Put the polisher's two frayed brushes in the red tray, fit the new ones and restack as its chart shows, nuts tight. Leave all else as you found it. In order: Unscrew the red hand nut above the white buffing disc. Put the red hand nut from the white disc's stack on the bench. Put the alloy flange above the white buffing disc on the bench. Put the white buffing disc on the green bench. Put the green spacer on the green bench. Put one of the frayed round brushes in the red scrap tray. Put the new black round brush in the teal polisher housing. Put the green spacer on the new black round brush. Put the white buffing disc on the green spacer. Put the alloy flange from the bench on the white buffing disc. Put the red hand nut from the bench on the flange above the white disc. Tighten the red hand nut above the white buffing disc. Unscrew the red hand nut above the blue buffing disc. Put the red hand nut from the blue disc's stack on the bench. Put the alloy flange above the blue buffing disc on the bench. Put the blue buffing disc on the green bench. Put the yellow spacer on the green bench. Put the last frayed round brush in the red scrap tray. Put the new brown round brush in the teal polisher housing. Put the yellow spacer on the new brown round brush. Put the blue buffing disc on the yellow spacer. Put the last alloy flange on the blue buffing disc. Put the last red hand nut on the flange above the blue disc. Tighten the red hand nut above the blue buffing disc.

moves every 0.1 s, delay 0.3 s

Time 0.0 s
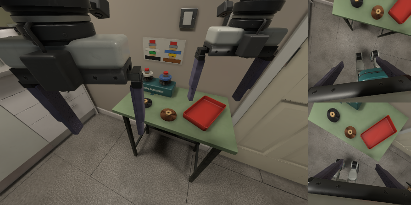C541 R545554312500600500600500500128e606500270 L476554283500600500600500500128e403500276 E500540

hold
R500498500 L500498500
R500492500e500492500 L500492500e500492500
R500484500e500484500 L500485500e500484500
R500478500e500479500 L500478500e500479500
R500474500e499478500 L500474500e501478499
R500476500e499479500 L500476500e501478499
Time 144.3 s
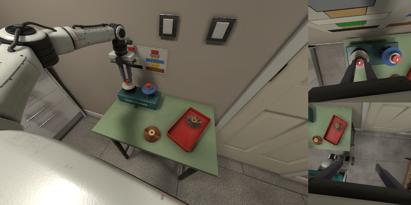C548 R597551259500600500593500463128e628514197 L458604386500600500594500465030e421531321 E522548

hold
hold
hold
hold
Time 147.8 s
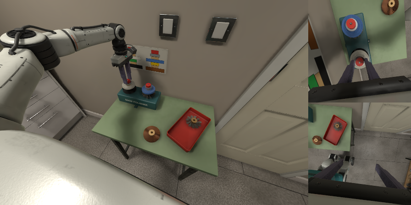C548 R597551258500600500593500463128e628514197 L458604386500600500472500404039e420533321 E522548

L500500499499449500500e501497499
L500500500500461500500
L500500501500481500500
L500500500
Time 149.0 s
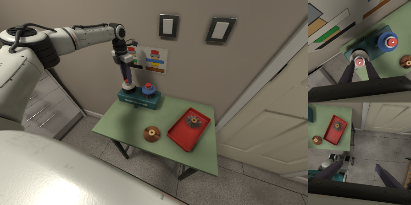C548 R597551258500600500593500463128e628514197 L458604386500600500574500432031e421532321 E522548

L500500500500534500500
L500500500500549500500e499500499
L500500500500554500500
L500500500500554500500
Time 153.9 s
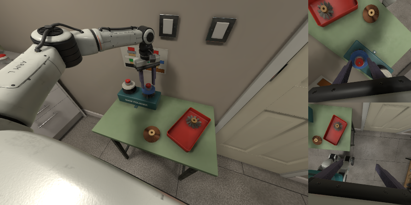C548 R597551258500600500593500463128e628514197 L491605374500600500413500451060e436532324 E522548

L499500500500489500500
L499500500500468500500
L499500500500453500500
L499500500500448500500e501496500
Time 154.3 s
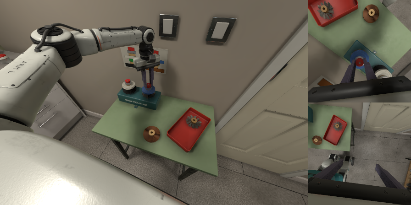C548 R597551258500600500593500463128e628514197 L491605375500600500413500451030e436532324 E522548

L499500500500448500500
L499500500500448500500
L499500500500448500500e501497500
L499500500499448500500
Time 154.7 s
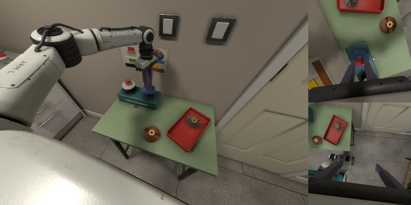C548 R597551258500600500593500463128e628514197 L491604375500600500456500410030e436531324 E522548

L499500500499448500500
L499500500499448500500e501496499
L499500499499448500500
L499500499499448500500
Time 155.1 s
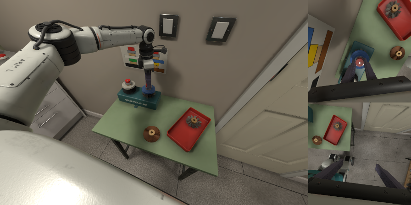C548 R597551258500600500593500463128e628514197 L491604375500600501532500405030e436530324 E522548

L499500499500448499500e500495500
L499500499500449499500
L499500499499449499500
L500500499499448499500
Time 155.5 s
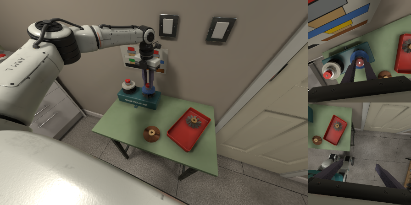C548 R597551258500600500593500463128e628514197 L491604375500600500584501446030e437529323 E522548

L500500499500448499500e501495500
L500500499500448499500
L500500499500448499500
L500500499500448499500e500495499
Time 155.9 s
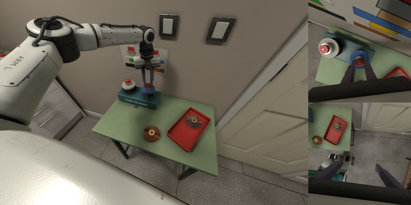C548 R597551258500600500593500463128e628514197 L491604375500600500596500530030e437528323 E522548

L500500499500448499500
L500500500500448500500
L500500500500448500500
L500500500500448500500e501493498
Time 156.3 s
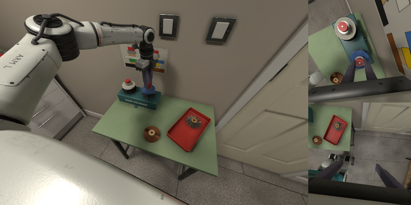C548 R597551258500600500593500463128e628514197 L491604375500600500547500588030e438526323 E522548

L500500500501460500500
L500500500501481500500
hold
hold
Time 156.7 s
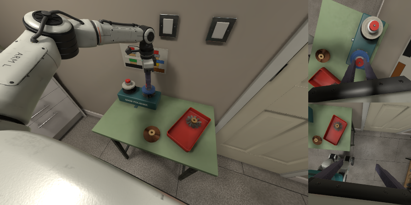C548 R597551258500600500593500463128e628514197 L491604375500600500472500596030e439524323 E522548

L500500500500500500510
hold
hold
hold
hold
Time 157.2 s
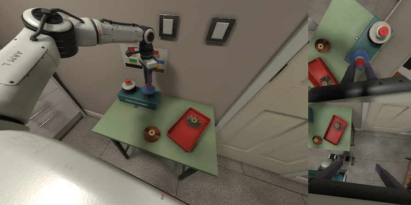C548 R597551258500600500593500463128e628514197 L491604375500600500456500590030e439524323 E522548

hold
L500500500501504500500
L500500500500523500500
L500499500500543500500
L499500500500552500500e497503500
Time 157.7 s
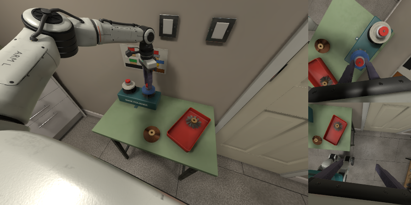C548 R597551258500600500593500463128e628514197 L491605375500600500456500590040e439524323 E522548

L500501500500555500500
L500500500500555500500
L500500500500555500500e499504501
L500500500500555500500
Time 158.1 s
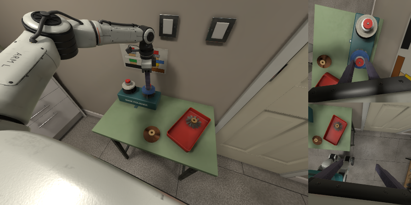C548 R597551258500600500593500463128e628514197 L491604374500600500507500600040e438525323 E522548

L501500500500555500500
L500500500500555500500e500503501
L499500500500555500500
L500500500500554500500
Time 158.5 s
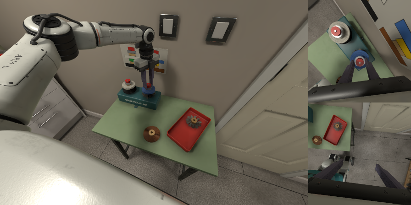C548 R597551258500600500593500463128e628514197 L491604375500600500572500570040e437527323 E522548

L500501500500554501500e501502500
L500500501501555501500
L500499500500555500500
L500501500500555500500e499502500
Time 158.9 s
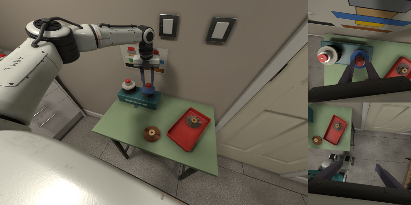C548 R597551259500600500593500463128e628514197 L491604374501600500599499485040e437529323 E522548

L500501500500555500500
L501499500500555500500
L500500500500554500500
L499500500500554500500e499501500
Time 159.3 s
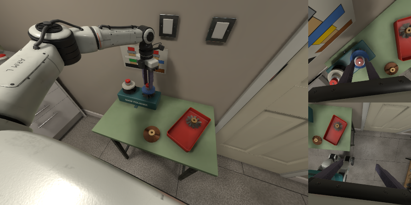C548 R597551258500600500593500463128e628514197 L491604375500600500556500417040e436530324 E522548

L499500500500555500500
L501500500501555500500
L500501500501551500500e500501501
L500500500500532500500
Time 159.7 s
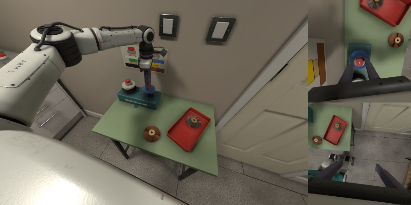C548 R597551258500600500593500463128e628514197 L491604375500600500478500402040e436531324 E522548

L500499500500512500500
hold
L500500500500500500460
hold
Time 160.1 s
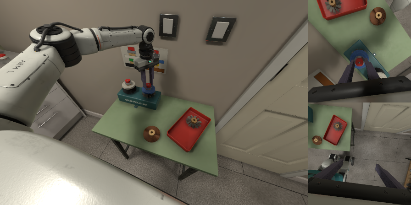C548 R597551258500600500593500463128e628514197 L491604375500600500421500438040e436531324 E522548

hold
hold
L500500500500496500500
L500500500500476500500
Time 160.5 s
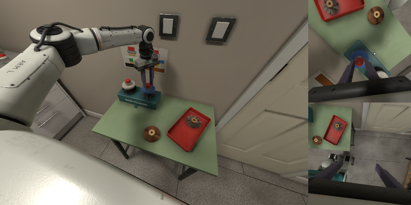C548 R597551258500600500593500463128e628514197 L491604375500600500420500440039e436531324 E522548

L500500500500456500500
L500500500500447500500e501497500
L500500500500445500500
L500500500500445500500
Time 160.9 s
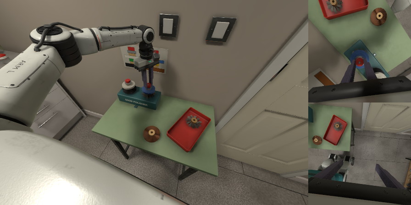C548 R597551258500600500593500463128e628514197 L491604375500600500430500429030e436532324 E522548

L500500500500445500500e502497500
L500500500500444500500
L500500500500444500500e501495499
L500500500500445499500
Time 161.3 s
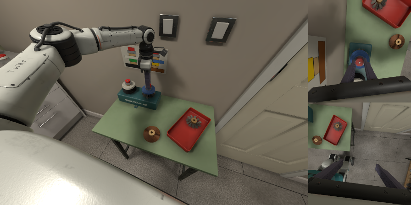C548 R597551259500600500593500463128e628514197 L491604375500600500503500400030e436531324 E522548

L500500500500445499500
L500500500500444499500e501495500
L500500500500444499500
L500500500500445499500
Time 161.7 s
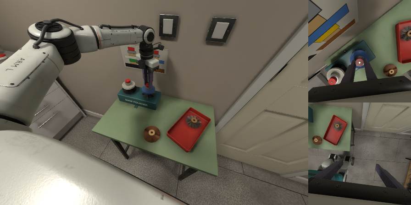C548 R597551258500600500593500463128e628514197 L491604375500600500576500435030e437529324 E522548

L500500500500445499500
L500500500500444499500e501496500
L500500500500444499500
L500500500500445499500e500494499
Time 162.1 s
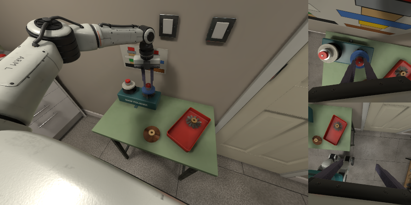C548 R597551258500600500593500463128e628514197 L491604375500600500599500512030e437528323 E522548

L499500500500445500500
L499500500501445500500
L499500500501445500500e500494499
L499500500501444500500
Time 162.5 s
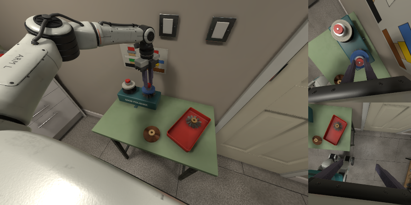C548 R597551258500600500593500463128e628514197 L491604375500600500558500582030e438526323 E522548

L499500500501448500500
L499500500501468500500
L499500500501488500500
hold
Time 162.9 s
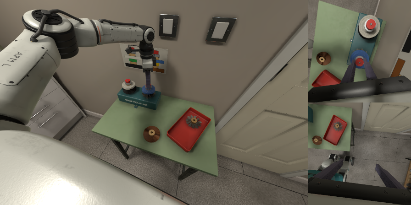C548 R597551258500600500593500463128e628514197 L491604375500600500479500598030e439524323 E522548

hold
L499500500500501500510
L499500500500501500509
hold
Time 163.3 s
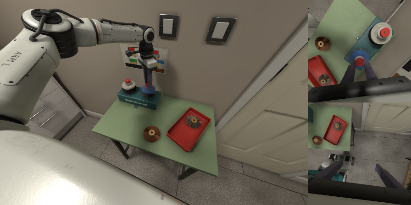C548 R597551258500600500593500463128e628514197 L491604375500600500451500587030e439524323 E522548

hold
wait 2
L501500500501504500500
L501500500501521500500e500499500
L500500500500540500500
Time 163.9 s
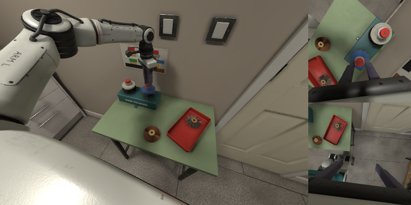C548 R597551258500600500593500463128e628514197 L491604375500600500452501588039e438524323 E522548

L500500500500549500500
L500500500500551500500e499503501
L500500500500551501500
L500500500500551500500
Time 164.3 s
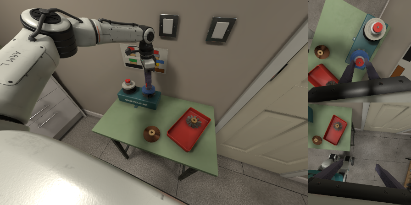C548 R597551258500600500593500463128e628514197 L491604375500600500481500598039e438524323 E522548

L500501499500551500500
L500500500500550500500e500502500
L500500500500550500500
L500500500500551500500
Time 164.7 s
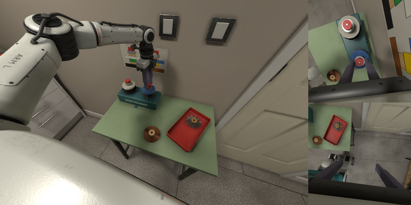C548 R597551259500600500593500463128e628514197 L491604375500600500554500584039e437526323 E522548

L500500500500551501500e500502500
L500500500500551501500
L501500500500551500500
L499501500500550500500e500502501
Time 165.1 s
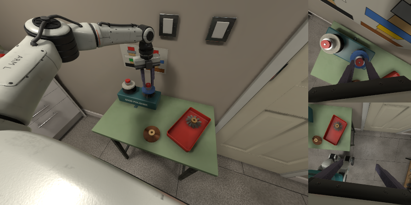C548 R597551258500600500593500463128e628514197 L491604375501600500594499533039e437528323 E522548

L499500500500550500500
L500499500500551500500
L500500500500551500500
L500500501500551500500e500502500
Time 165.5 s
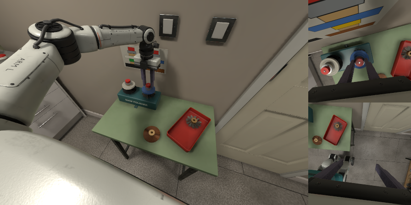C548 R597551259500600500593500463128e628514197 L491604375500600500591500459039e437529323 E522548

L500500500500551500500
L501500500500550500500
L500501500500550500500e500501500
L500501500501551500500
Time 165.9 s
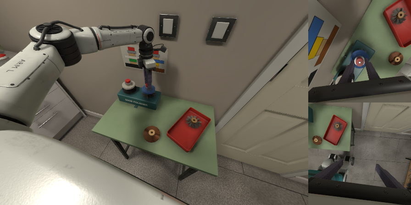C548 R597551258500600500593500463128e628514197 L491604375500600500538500407039e436531324 E522548

L500499500501551500500
L500500500500547500500
L500500500500530500500e500499500
hold
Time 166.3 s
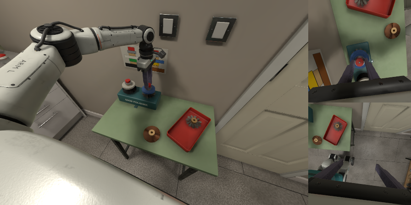C548 R597551258500600500593500463128e628514197 L491604375500600500455500411039e436531324 E522548

hold
L500500500500500500461
hold
hold
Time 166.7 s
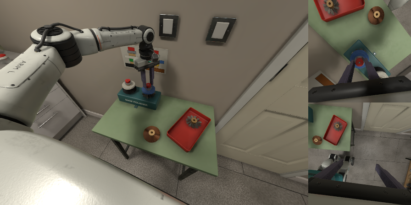C548 R597551259500600500593500463128e628514197 L491604375500600500420500440039e436532324 E522548

hold
hold
hold
L500500500500496500500
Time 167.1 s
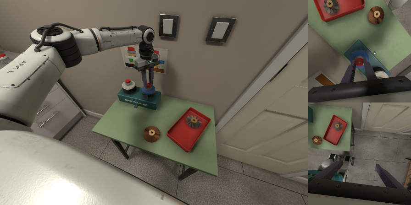C548 R597551258500600500593500463128e628514197 L491604375500600500420500440030e436532324 E522548

L500500500500476500500
L500500500500456500500
L500499500500447500500e502496500
L500499500500445500500
L500500500500445500500
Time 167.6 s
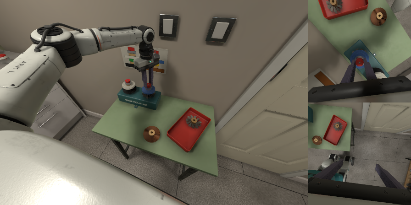C548 R597551258500600500593500463128e628514197 L491604375500600500430500429030e436532324 E522548

L500500500500445500500e502497500
L500500500500444500500
L500500500500444499500e500496500
L500500500500445499500
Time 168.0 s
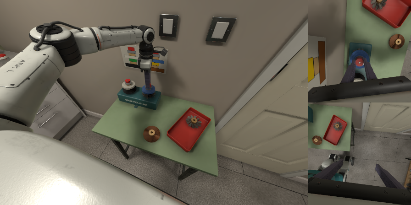C548 R597551258500600500593500463128e628514197 L491604375500600500503500400030e436531324 E522548

L500500500500445500500
L500500501500444500500e501497499
L500499501500444499500
L500499501500445499500e500494499
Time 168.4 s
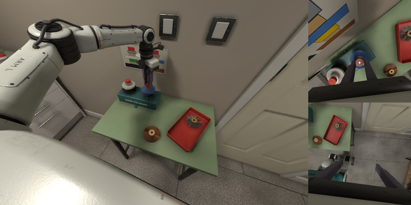C548 R597551259500600500593500463128e628514197 L491604375500600500576500435030e437529324 E522548

L500499501500445500500
L500499501500444500500
L500499501500444499500e500495499
L500499501500445500500
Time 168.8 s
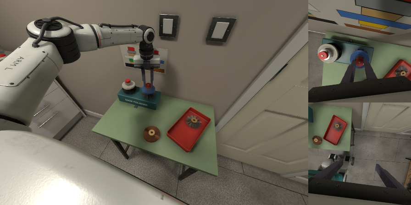C548 R597551258500600500593500463128e628514197 L491604374500600500599500512030e437528323 E522548

L499500501500445500500
L499500500501444500500e499495499
L499500500501444500500
L499500500500445500500
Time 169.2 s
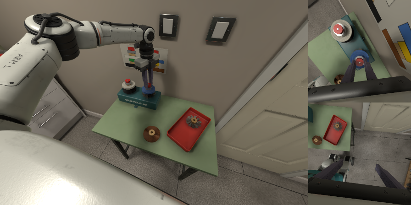C548 R597551258500600500593500463128e628514197 L491604375500600499558501581030e438526323 E522548

L499499500500449500500e502494499
L499500500500468500500
L499500500500488500500
hold
